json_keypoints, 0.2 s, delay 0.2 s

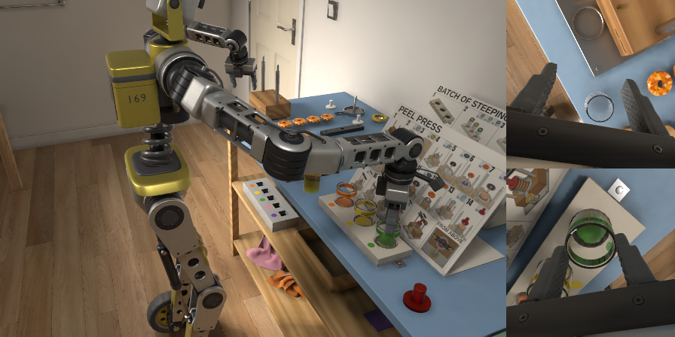R 451 -490 88, 0 0 -100, -61 -79 0, 52. L 383 367 170, 26 32 -91, 78 -62 0, 72. Base. Camera -163 -1164 716, 31 81 -49, 93 -35 0
{"right": {"points": [451.7, -489.6, 208.3, 473.5, -461.1, 88.2, 429.2, -518.3, 88.4]}, "left": {"points": [352.4, 328.2, 279.0, 419.2, 338.1, 169.7, 347.0, 395.3, 169.6]}, "base": [0.0, 0.0, 0.000]}

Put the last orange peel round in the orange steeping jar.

{"right": {"points": [453.0, -480.7, 220.3, 474.6, -452.0, 100.2, 430.8, -509.6, 100.4]}}
